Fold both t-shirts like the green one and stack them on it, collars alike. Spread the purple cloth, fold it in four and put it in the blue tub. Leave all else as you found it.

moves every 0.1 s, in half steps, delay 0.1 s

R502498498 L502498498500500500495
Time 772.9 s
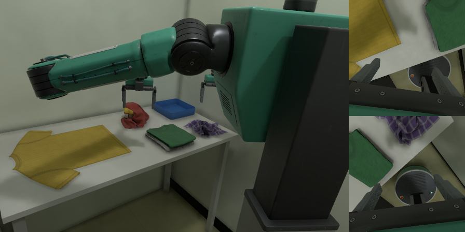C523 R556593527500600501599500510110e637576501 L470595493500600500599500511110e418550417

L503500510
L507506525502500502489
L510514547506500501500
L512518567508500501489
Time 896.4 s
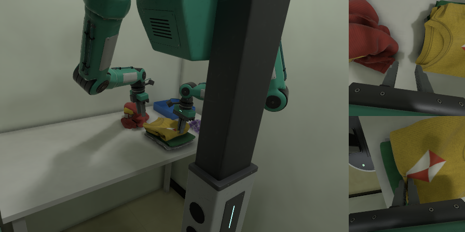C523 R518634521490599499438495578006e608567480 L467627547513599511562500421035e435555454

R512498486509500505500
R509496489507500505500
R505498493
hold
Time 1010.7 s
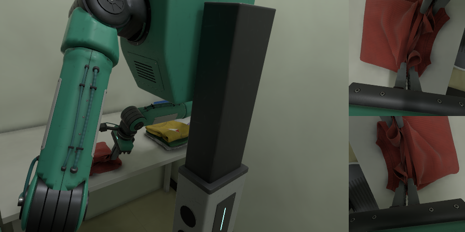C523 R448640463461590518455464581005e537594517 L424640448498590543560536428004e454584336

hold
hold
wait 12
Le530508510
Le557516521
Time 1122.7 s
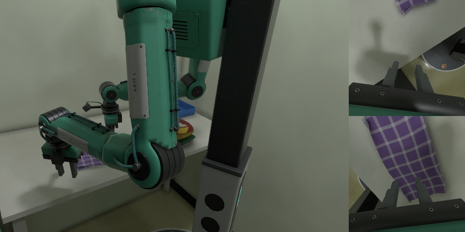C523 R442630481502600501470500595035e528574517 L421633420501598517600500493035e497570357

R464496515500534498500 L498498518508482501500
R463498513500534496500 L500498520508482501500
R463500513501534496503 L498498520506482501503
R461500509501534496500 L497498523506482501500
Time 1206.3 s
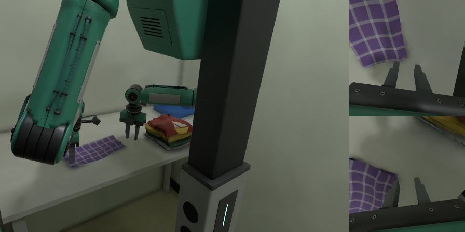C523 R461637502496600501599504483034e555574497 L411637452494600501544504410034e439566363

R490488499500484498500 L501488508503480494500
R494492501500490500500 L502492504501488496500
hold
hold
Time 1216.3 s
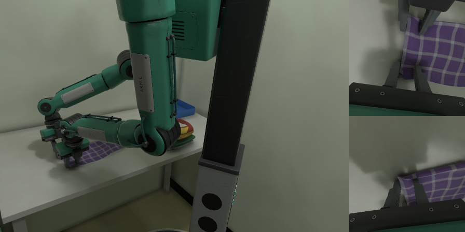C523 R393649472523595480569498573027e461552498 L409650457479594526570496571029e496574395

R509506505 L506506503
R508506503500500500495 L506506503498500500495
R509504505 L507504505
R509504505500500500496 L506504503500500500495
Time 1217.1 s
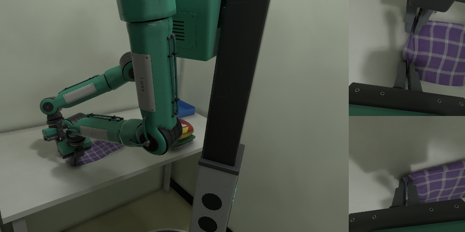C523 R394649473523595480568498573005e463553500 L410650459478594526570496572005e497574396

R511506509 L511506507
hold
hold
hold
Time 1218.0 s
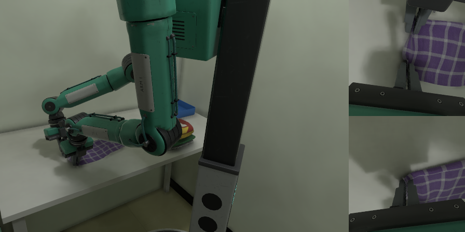C523 R395649474523595480568499573005e465555501 L411650460478594525570497572004e494575391

hold
Le484502486
hold
hold
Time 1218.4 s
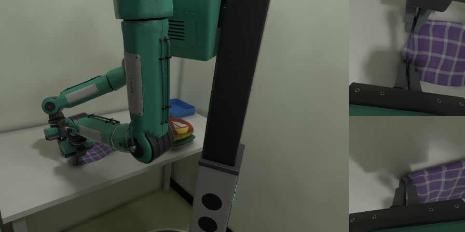C523 R395649474523595480568499573005e465555501 L411650460478594525570497572004e491575387

hold
hold
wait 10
R508500503 L506500499
R508494503 L506494499
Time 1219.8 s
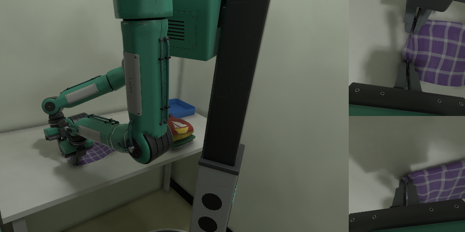C523 R396649474523595480568499573005e465555501 L411650460478594525570497572004e491575387

R506484503498502500500 L504484503
R504476503498502502500 L504476503498500502495
R505474505498502502500 L506474503
R506476503498500502500 L506476501498498502500
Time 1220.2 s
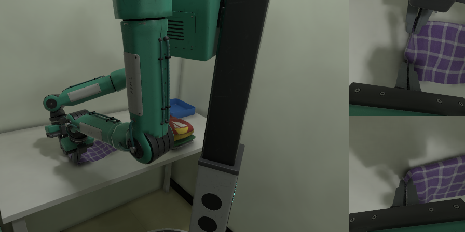C523 R396646475522595479569500572004e469557504 L412647461478594524570498572002e492575387

R504480503498500502500 L504480501
R504484501498500500500 L502486502
L502492500498500500500
L502496500
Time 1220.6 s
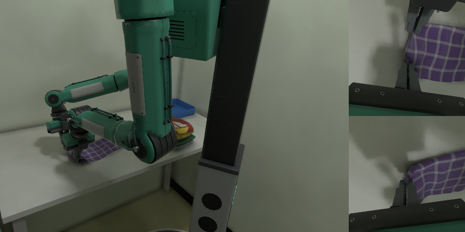C523 R397642476522595478569501572004e472559507 L412643461477595523569499572002e494575387

hold
hold
R504488503498502502500 L504490503500500502500
R509478509 L509478509500500504500
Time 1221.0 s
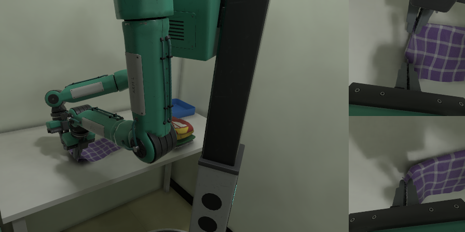C523 R397641476521595477570502572004e473560507 L413642461476594523569500572002e494575387

R514468516498502502500 L516468516499498504500
R517462520497502504500 L519464522499498504500
R523464525495502505500 L521464524497498504500
R526466529495502505500 L526466527497498504500
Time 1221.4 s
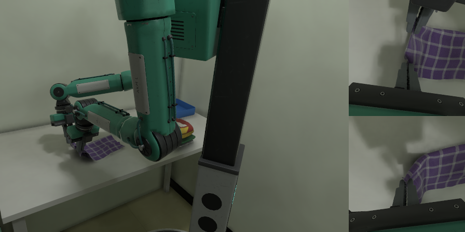C523 R400635480519595475570505571004e478562512 L415636465474594522568502573002e497574389

R528470531497502504500 L528470531497498504500
R528474535497502504500 L528474533497498504500e506498513
R531478537495502505500 L532478534e490502503
R535480538495502505500 L532480534496498502500e484502498
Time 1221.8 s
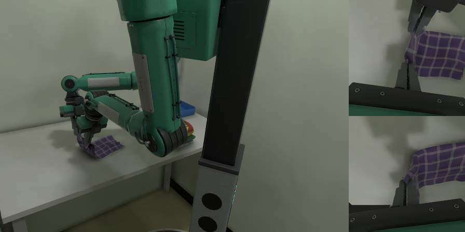C523 R407628488514595471571511569004e491566521 L422629473470594519567507574002e500574393

R535486538495502505500 L535484536497498504500e482502502
R535490538495502505500 L535490536e491500511
R535496538495502505500 L535498536496500502500e490500513
R535502536495504505500 L533502536496498502500e479502513
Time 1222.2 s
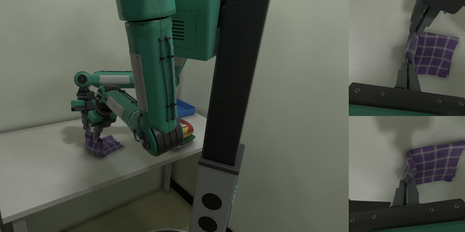C523 R413626495511594467572515568004e499568526 L428627480468593517566509574002e498574394

R535510536495502505500 L532508534496498502500e473502509
R533514536495502505500 L532514532498498502500e471502510
R530518533497502504500 L530518531498500502500e469500512
R528520529497502504500 L528520529496500502500e469500514
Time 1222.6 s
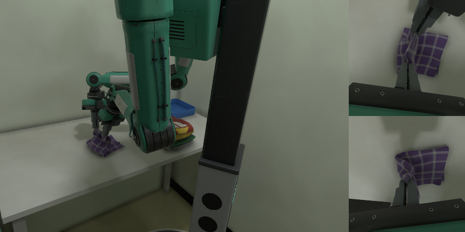C523 R421629505506593463573521566004e510568533 L436630489465593513565513575002e492574397

R523518523497502504500 L523518521e473500513
R518514516 L516514514e481500510
R509506507 L509506507500498500500e489500505
hold
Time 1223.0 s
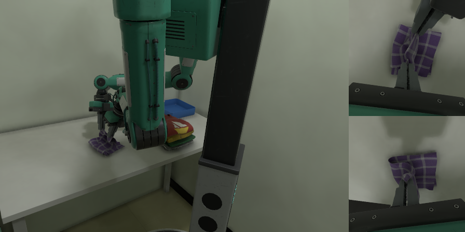C523 R425633509504592461573524564004e515568534 L439634493464593512565515575002e488574398

hold
hold
hold
L502500498
Le465502490
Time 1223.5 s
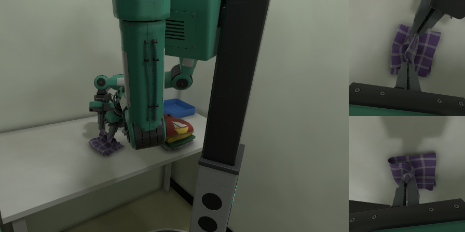C523 R425633509504592461573524565004e515568534 L439634493464593512564515575002e488574399

Le431504482
Le415500482
Le416496486
Le416490492
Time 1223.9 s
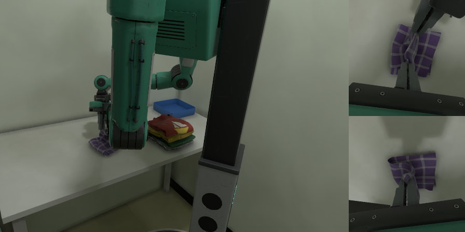C523 R424633509504592461573523565004e515568534 L439634493464592512564515575002e476575396

Le417486496
R502498500 L504500498500502500500e424484501
R504502503498500502500 L506502501e454490506
R509502507 L511502507498500500500e488496514
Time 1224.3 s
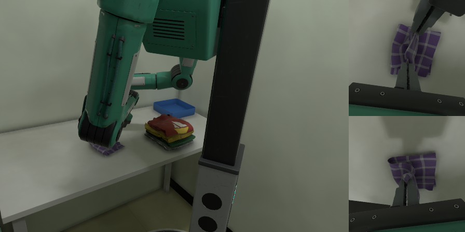C523 R425633509504592461573524565004e515568534 L439634493463592512564516575002e459572395

R514504512498502502500 L518504512e507498521
R516508516499502504500 L520508516498498502500e511498525
R516512516497502504500 L520512516
R516514516 L518514518498500502500
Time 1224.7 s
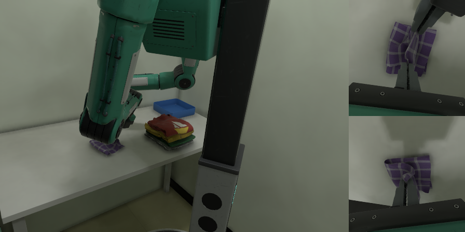C523 R428635512502591459573527563004e519568536 L443636497463592510563517575002e459571400

R516516518498500502500 L518516516
R519518520497502504500 L520518516498498502500
R516518516 L518520514498498502500
R514520512499502504500 L514520512
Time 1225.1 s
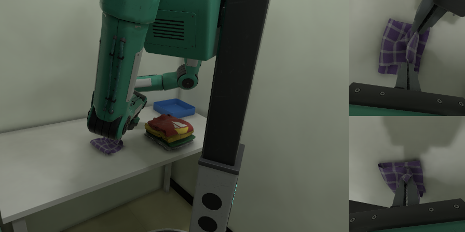C523 R431639517499590457573530562004e523568537 L446640501461592509563520575002e463571406

R507524505498500502500 L507522505498500500500e500494520
R502524500498502502500 L502524498498498500500e490492517
R497518494498502502500 L499520494498498500500e485494512
R497514494 L497514492e487496508
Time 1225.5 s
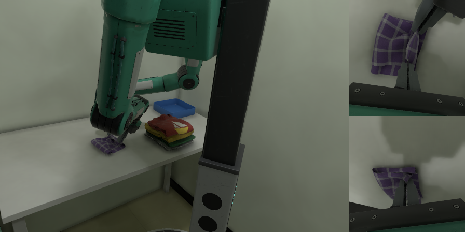C523 R432644518497590455573532561004e523568537 L447645502460592507562521576002e462570408

R498506496 L499508494e493496505
Le496498502
R502498498 L502498498
hold
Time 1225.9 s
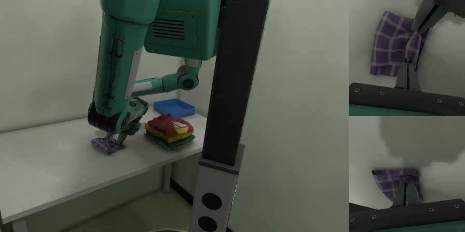C523 R432646517497589455573533560004e522568536 L447647501460592507562521576002e461569409

hold
R500490498 L500488496
R500478496502498498500 L500476496
R497466494504498498500 L497464492502502500500
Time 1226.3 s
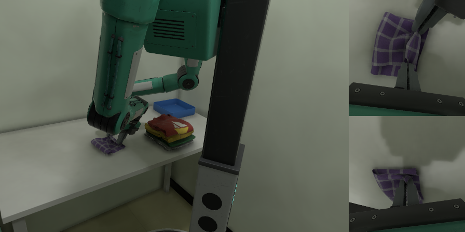C523 R432644517498590456573532561004e523568536 L446644501461592507562521576002e460569408

R495458491504498498500 L495458491504502498500
R493452489505498495500 L493454489
R490450487505498495500 L492450487502502498500
R488448485505498495500 L490448485503502496500
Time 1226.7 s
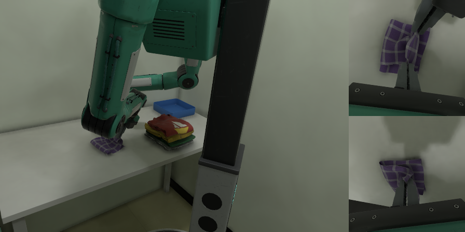C523 R430635515501591458573528563004e522568537 L445636500462592509563519575002e458570404

R486448484507496493500 L488450481503502496500e474498473
R483448480507496493500 L485450480504502498500e472496473
R483452476505498493500 L485452476504502498500e476498471
R481458474505498493500 L483460474503502496500e478498468
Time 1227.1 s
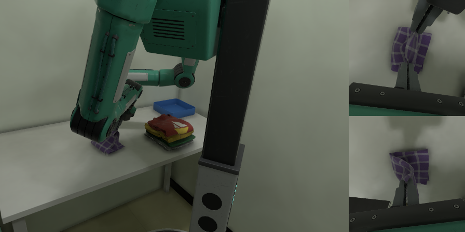C523 R427623511507593463572521566004e516567538 L442624495465593513565514575002e452570396

R478466470507496493500 L480466472503502496500
R474476469509496493500 L476478469505502495500
R472486465509496493500 L472488465505502495500
R469490462509496493500 L469492463505502495500
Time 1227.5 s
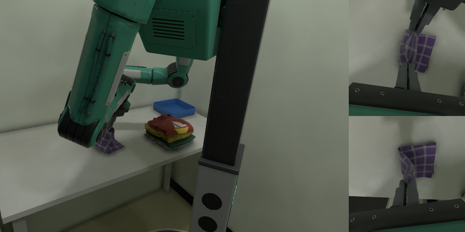C523 R422619506512594468572514568004e510567536 L437619490468593517567510574002e449569390

R467492460507496493500 L469492460505502495500
R469494460507498493500 L469494460505502493500
R469498460507498493500 L469498462503502496500
R469504462505496495500 L471504463504502498500e477490459
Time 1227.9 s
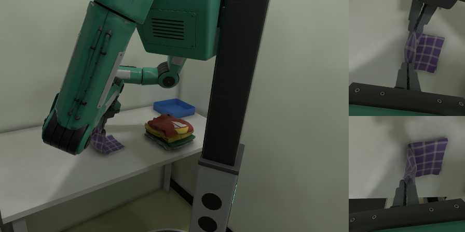C523 R415617497518595474571506571004e499566530 L430618482472594521568504573002e445568379

R471512463505496495500 L472512465504502498500
R476520467 L474522467
R478524470504500498500 L478526470502500498500
R483522478 L485522478
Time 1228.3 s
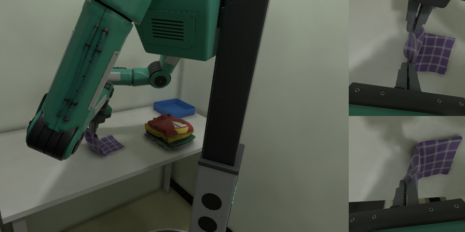C523 R409621489522595477569501572004e489565524 L424622475474594523569501572002e441567370

R488516483 L488516483
R495508493 L495510493500502500500
R500502498 L500502498
L502498500500500500500
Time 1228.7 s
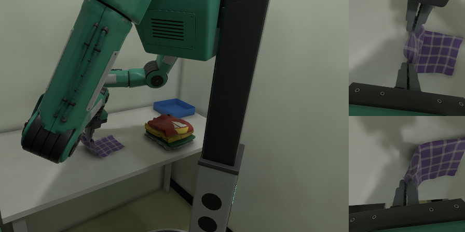C523 R406624487522595478569500572004e485564520 L421625472475594524570501572002e441566367

hold
hold
hold
R507492505498500502500 L507494505
R511486511497500504500e512500519 L511488511498498500500
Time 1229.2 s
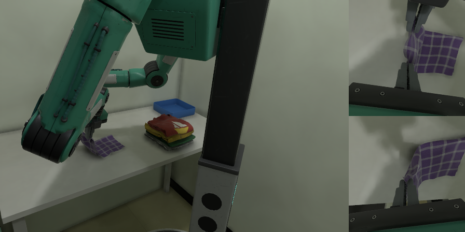C523 R406624487522595478569501572004e486565521 L422625472475594524569501572002e441566367

R516484518495502507500 L516484518496496502500
R519482524493504507500 L521482524495496505500
R524484527491504507500 L525486525493498505500
R526488529491504509500 L528490529495498505500
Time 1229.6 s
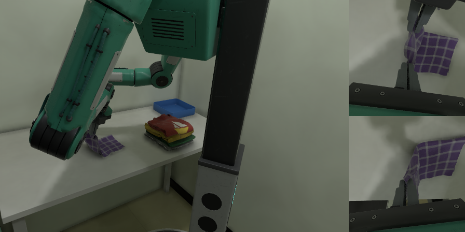C523 R409621491517595473570507571004e491565525 L425622476472594520568504574002e442567372

R528492531491504509500 L528494529495496507500
R528496531491504509500 L530496529495496507500
R528500531491504509500 L530498529495498505500
R528504531491504509500 L528504529493498505500e510502545
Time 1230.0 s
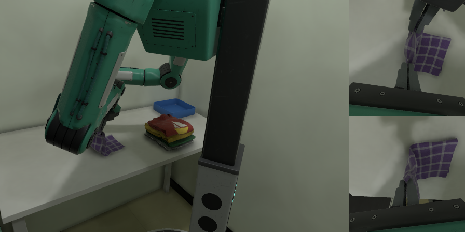C523 R415620498510594466572517568004e501567530 L431621483468593516566510575002e446569381

R528510531491504509500 L526510529495498505500e510502545
R528514529493504507500 L526514527495496505500e515502542
R526516527493502507500 L527516525495498505500
R523518525495502507500 L527518525497498504500
